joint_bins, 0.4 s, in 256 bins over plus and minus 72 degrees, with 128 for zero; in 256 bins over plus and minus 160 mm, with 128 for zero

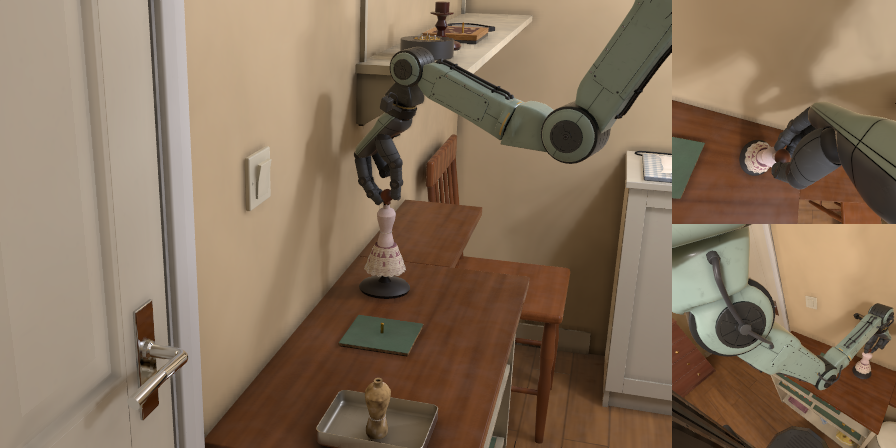R joints 16 22 88 -1 -94 5, 623 -140 212, -32 12 -94, 88 -34 -34, 17, tips 19 38 149, 31 74 150, 8 74 150, -14 52 67. Torso joints 830. Camera 219 1504 713, 28 -90 -32, -95 -30 1

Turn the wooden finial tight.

124 127 129 112 121 185 5 128 128 128 128 128 128 128 128 128 128 128 128 128
